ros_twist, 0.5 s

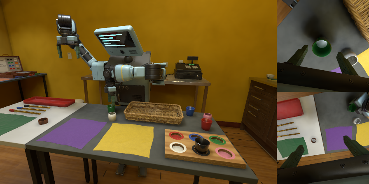R 374 -340 406, 0 0 -100, 0 100 0, 110. L 314 -93 86, 1 1 -100, 83 56 1, 80. Base. Camera 1232 221 435, -95 -12 -27, -13 99 1

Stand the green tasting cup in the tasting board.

right_twist: {linear: {x: 0.000, y: 0.000, z: 0.000}, angular: {x: 0.00, y: 0.00, z: 0.00}}
right_gripper: {position: 0.110}
left_twist: {linear: {x: -0.003, y: -0.004, z: -0.023}, angular: {x: 0.00, y: 0.00, z: -0.02}}
left_gripper: {position: 0.080}
cmd_vel: {linear: {x: 0.000, y: 0.000}, angular: {z: 0.000}}
